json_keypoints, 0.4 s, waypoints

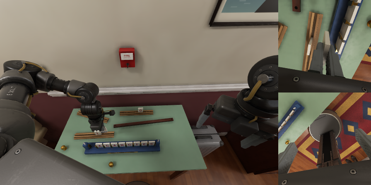R 363 -151 494, 0 0 -100, -18 -98 0, 110. L 362 348 183, 0 0 -100, -93 -38 0, 7. Head 20 45. Camera 146 28 813, 66 24 -71, 34 -94 0
{"right": {"points": [363.0, -150.7, 614.3, 374.2, -86.8, 494.3, 351.3, -214.7, 494.4]}, "left": {"points": [361.3, 348.9, 302.9, 349.1, 343.3, 182.9, 374.3, 353.5, 182.9]}, "head": [0.350, 0.785]}

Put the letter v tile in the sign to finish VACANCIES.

{"right": {"points": [362.9, -151.3, 613.3, 373.8, -87.1, 493.3, 351.9, -215.2, 493.2]}, "left": {"points": [287.8, 395.5, 285.3, 277.0, 392.3, 165.4, 295.7, 399.9, 165.2]}, "head": [0.345, 0.793]}
